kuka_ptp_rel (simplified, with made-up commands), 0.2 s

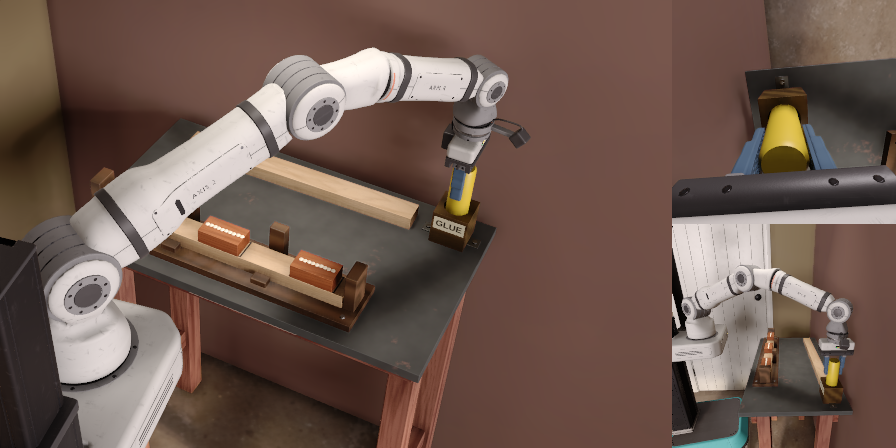R joints 40 63 47 0 70 -120, 624 -469 123, 0 0 -100, -99 17 0, 42. Torso joints 481. Camera -791 -527 1259, 73 14 -67, 25 -96 7

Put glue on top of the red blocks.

PTP_REL {A1 -0.01, A2 0.27, A3 -0.04, A4 0.00, A5 -0.20, A6 0.01}
GRIP(37.7)
